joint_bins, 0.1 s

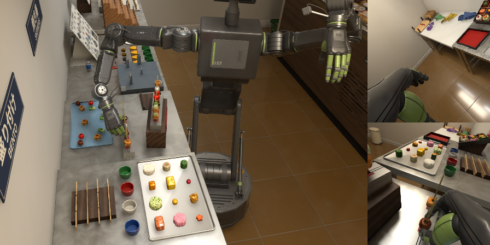R joints 88 99 -123 94 144 -38 -53, 319 -458 72, -11 39 -91, 96 27 0, 10, tips 16 27 124, 16 61 126, 6 44 68, -10 41 61, -21 40 55. L joints 132 51 -87 85 93 -97 34, 483 289 553, 0 0 -100, -100 0 0, 96, tips 15 12 123, 21 -106 124, 4 -106 125, -13 -107 122, -28 -104 102. Torso joints 465. Base. Camera 1566 -160 1161, -78 -2 -63, -5 100 3

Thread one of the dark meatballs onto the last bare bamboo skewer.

128 128 128 128 128 128 128 0 128 128 128 128 128 128 128 128 128 128 128 128 128 128 128 128 128 128 128 128 128 128 255 128 128 128 128 128 128 128 128 128 128 128 128 128 128 128 128 128 128 128
